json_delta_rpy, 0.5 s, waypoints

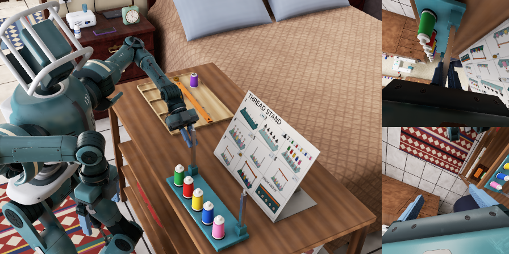R 415 -290 368, 0 0 -100, 0 100 0, 110. L 388 285 163, 66 -47 -58, 58 81 0, 13. Base. Camera 953 -899 1220, -35 72 -60, 90 43 0

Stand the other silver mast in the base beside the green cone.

{"right": {"position": {"x": -0.1, "y": 0.0, "z": 0.0}}, "left": {"position": {"x": 0.1, "y": -0.1, "z": -13.1}, "rotation": {"roll": 0.1, "pitch": -0.1, "yaw": 0.0}, "grip": 0.00}}
